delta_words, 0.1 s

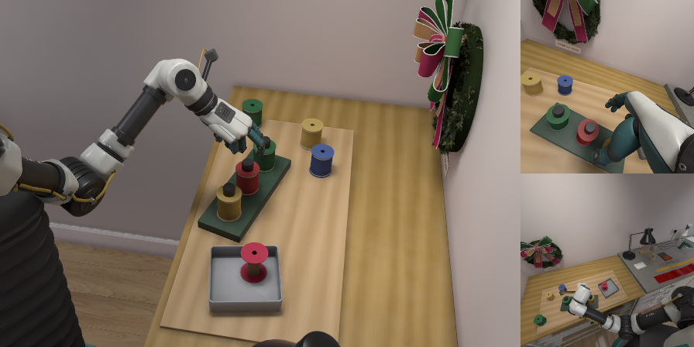R -17 877 1058, 11 97 24, 92 0 -40, 85, tips 15 -4 124, 24 97 125, 6 97 126, -10 40 66, -21 39 60. Base. Camera 1945, 2 67 74, 100 -3 0

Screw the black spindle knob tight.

done
